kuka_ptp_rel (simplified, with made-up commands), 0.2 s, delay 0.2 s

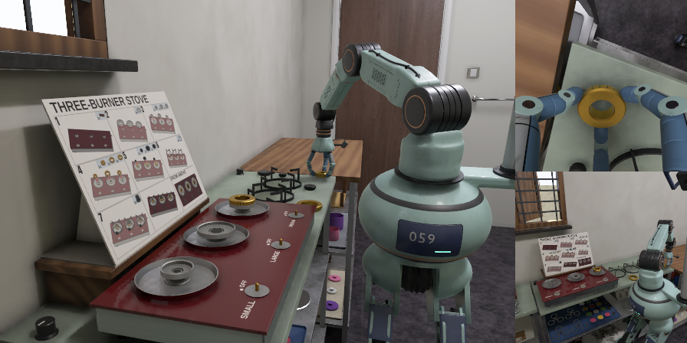R joints 149 70 65 5 51 -142, -583 -325 26, 0 0 -100, 98 -18 0, 50, tips 0 -31 146, 28 17 146, -30 17 146. Torso joints 285. Base. Camera 1058 -166 408, -94 -25 -23, -26 97 0

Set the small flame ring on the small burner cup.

PTP_REL {A1 -1.81, A2 -6.17, A3 10.61, A4 0.67, A5 -4.49, A6 1.02}
GRIP(34.6)
